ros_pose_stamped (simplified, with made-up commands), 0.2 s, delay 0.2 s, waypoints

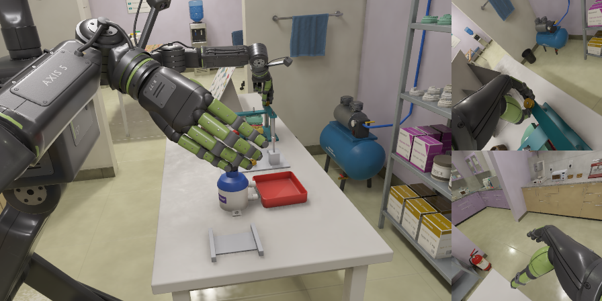R 419 -344 328, 73 18 -66, 24 -97 0, 96, tips 15 -12 123, 21 106 124, 4 106 125, -13 107 122, -28 104 102. L 654 481 121, 0 1 -100, -34 -94 -1, 15, tips 7 -32 124, 29 -58 126, 12 -66 125, -10 -41 62, -21 -41 56. Base. Camera 355 -784 497, 9 91 -41, 99 -13 -6
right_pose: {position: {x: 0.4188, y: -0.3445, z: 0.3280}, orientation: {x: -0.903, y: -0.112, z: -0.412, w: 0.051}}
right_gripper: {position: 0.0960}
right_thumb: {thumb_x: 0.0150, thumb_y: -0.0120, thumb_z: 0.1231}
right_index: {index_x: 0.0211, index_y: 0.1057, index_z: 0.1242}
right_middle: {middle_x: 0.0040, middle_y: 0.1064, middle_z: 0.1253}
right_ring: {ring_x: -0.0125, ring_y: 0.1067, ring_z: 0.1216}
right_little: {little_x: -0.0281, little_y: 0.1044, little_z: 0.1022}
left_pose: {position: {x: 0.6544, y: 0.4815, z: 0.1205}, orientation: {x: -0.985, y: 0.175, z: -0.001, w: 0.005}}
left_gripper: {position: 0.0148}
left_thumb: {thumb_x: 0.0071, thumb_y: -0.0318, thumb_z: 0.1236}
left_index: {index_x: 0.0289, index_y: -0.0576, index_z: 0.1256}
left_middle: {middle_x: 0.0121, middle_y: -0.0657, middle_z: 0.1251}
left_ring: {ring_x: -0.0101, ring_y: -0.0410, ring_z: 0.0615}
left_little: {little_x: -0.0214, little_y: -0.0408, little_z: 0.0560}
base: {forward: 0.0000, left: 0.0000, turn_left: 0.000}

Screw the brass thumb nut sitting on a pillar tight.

right_pose: {position: {x: 0.4183, y: -0.3447, z: 0.3280}, orientation: {x: -0.902, y: -0.117, z: -0.413, w: 0.050}}
right_thumb: {thumb_x: 0.0149, thumb_y: -0.0120, thumb_z: 0.1231}
right_index: {index_x: 0.0211, index_y: 0.1056, index_z: 0.1242}
right_ring: {ring_x: -0.0126, ring_y: 0.1067, ring_z: 0.1216}
right_little: {little_x: -0.0282, little_y: 0.1043, little_z: 0.1022}
left_pose: {position: {x: 0.6541, y: 0.4824, z: 0.1207}, orientation: {x: -0.985, y: 0.175, z: -0.001, w: 0.004}}
left_gripper: {position: 0.0256}
left_thumb: {thumb_x: 0.0120, thumb_y: -0.0256, thumb_z: 0.1240}
left_index: {index_x: 0.0303, index_y: -0.0648, index_z: 0.1260}
left_middle: {middle_x: 0.0076, middle_y: -0.0690, middle_z: 0.1252}
left_ring: {ring_x: -0.0102, ring_y: -0.0409, ring_z: 0.0614}
left_little: {little_x: -0.0217, little_y: -0.0409, little_z: 0.0553}
base: {forward: -0.0002, left: -0.0001, turn_left: 0.000}
